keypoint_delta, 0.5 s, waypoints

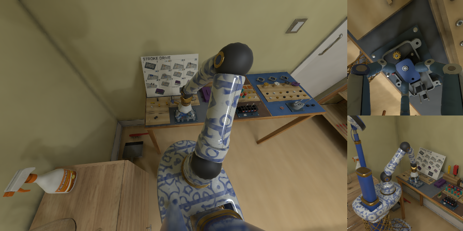R 72 714 458, -1 100 2, 82 0 58, 41, tips 0 -29 132, 27 15 132, -23 13 131. Base. Head -14 57. Camera 728, 0 84 54, 100 0 0

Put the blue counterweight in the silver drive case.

R500505500513500509488500492t500502499i493496497m506500498 B500500500 E499500
